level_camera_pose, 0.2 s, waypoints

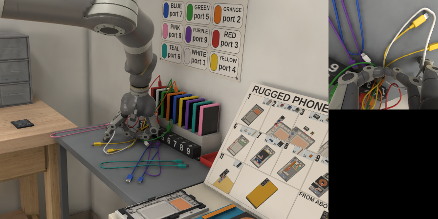R -76 455 1182, -5 96 27, -99 -9 14, 0, tips 0 -10 159, 30 97 175, 0 7 162, -30 105 172. Base. Camera 473, 1 29 96, 100 -4 0
R481614545495596527401491514000t500500500i500500500m500500500r500500500 B500500500

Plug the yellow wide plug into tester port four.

R482612547496596527401492514000t500507496i500498501m500489493r500503498
